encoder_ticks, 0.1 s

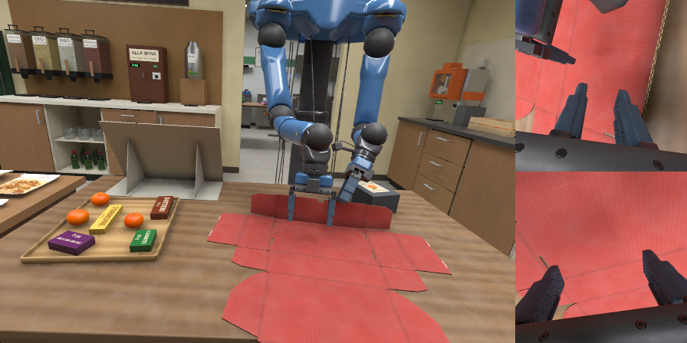R joints -19 29 67 -4 -82 27, 634 -47 78, 24 0 -97, 13 99 3, 94. L joints -11 4 102 18 -73 94, 551 55 113, 46 -39 -80, -86 2 -50, 34. Torso joints 716. Base. Camera 1296 -148 424, -95 -7 -32, -10 99 6
1835,2377,2807,1997,1109,2353,94,1919,2090,3210,2250,1213,3114,34,716,0,0,2048

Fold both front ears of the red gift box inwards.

1851,2343,2926,1999,1014,2522,54,1944,2091,3235,2217,1132,3137,36,717,0,0,2048
